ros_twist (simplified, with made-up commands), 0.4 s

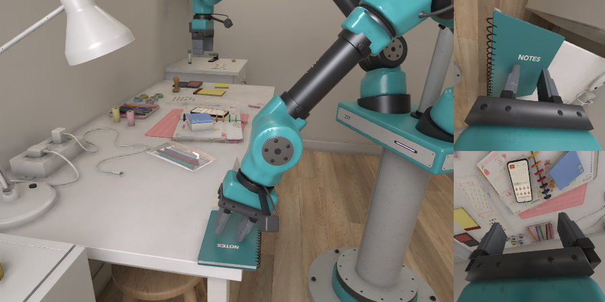R 650 -398 267, 0 0 -100, 54 84 0, 94. L 767 349 34, 37 -9 -93, 90 -23 38, 34. Camera 928 835 420, -27 -87 -41, -96 28 2

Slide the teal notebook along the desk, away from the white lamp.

right_twist: {linear: {x: 0.001, y: 0.001, z: 0.000}, angular: {x: 0.00, y: 0.00, z: 0.00}}
right_gripper: {position: 0.094}
left_twist: {linear: {x: -0.009, y: 0.005, z: 0.031}, angular: {x: -0.03, y: -0.10, z: -0.04}}
left_gripper: {position: 0.035}
